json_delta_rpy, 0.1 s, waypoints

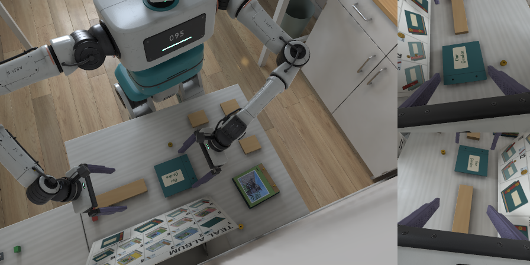R 351 -370 70, 9 54 -84, 99 -16 0, 128. L 408 -117 47, -10 -55 -83, -98 17 0, 128. Base. Camera 681 -284 1024, -34 25 -90, 54 84 3

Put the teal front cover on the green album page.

{"right": {"position": {"x": -7.8, "y": -52.3, "z": -2.4}, "rotation": {"roll": 0.0, "pitch": -0.1, "yaw": -0.3}}, "left": {"position": {"x": 0.0, "y": 0.5, "z": -0.1}, "rotation": {"roll": 0.0, "pitch": -0.1, "yaw": 0.1}}}
